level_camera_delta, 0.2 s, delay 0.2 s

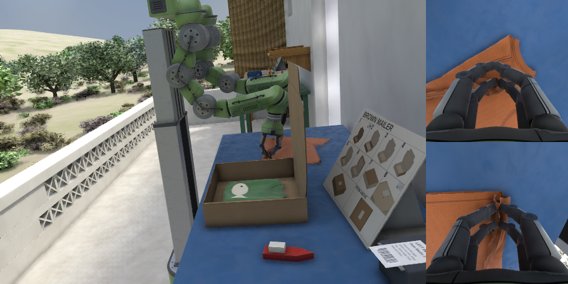R 187 497 1522, -20 98 2, -97 -21 11, 0, tips 18 -7 147, 18 8 148, -18 8 148, -18 -7 147. L 268 461 1818, -26 94 21, 62 0 78, 0, tips 19 0 146, 18 -9 147, -18 -7 148, -18 8 148. Base. Camera 544, -3 26 96, 99 12 0

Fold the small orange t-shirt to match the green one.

R496491501499500492500t500529481i500458470m500458470r500540471 L467479504493501492500t500473481i500541471m500543468r500458470 B500500500
